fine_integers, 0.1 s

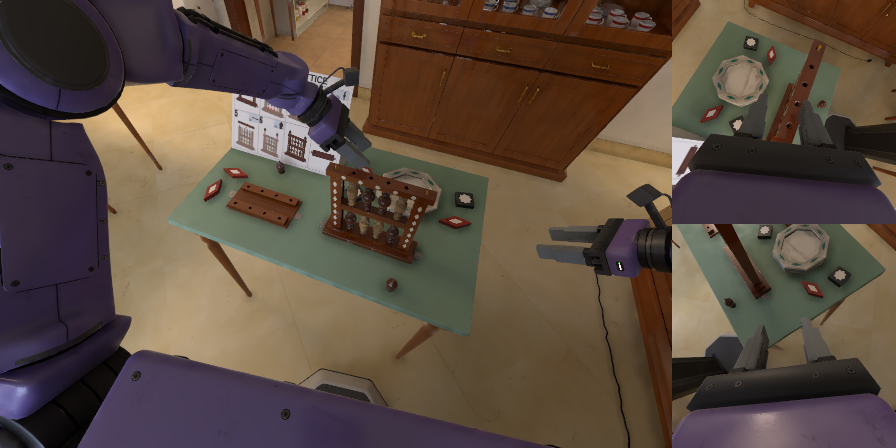R 469 -341 235, 40 56 -73, 82 -58 1, 47. L 578 51 296, 6 -71 -70, -100 -6 -2, 45. Base. Camera 120 14 697, 55 11 -83, 20 -98 0
46861,-34111,23501,-23457,-12216,-9347,4711,57774,5077,29567,18170,-17241,7748,4461,0,0,0

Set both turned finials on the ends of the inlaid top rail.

45076,-27174,20372,-23041,-12899,-9012,4711,60514,9682,29173,20346,-15253,8726,4765,5,-2,-2
